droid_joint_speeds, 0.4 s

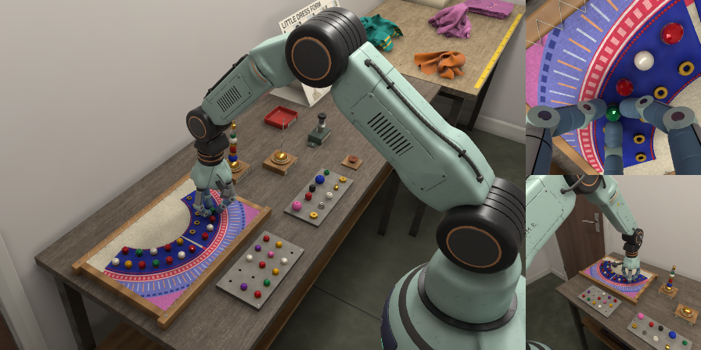R joints 24 43 90 5 41 -33, 488 -225 846, -1 0 -100, 99 11 -1, 15, tips 0 -16 145, 14 8 145, -13 8 145. Torso joints 278. Base. Camera 244 612 1646, 11 -77 -62, -98 -18 5

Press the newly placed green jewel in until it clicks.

[0.00, -0.04, 0.01, 0.00, 0.03, 0.00, 0.85, 0.000, 0.000, 0.003, 0.003, 0.002, 0.003, -0.004, 0.001, 0.004, 0.000, 0.000, 0.000, 0.000]
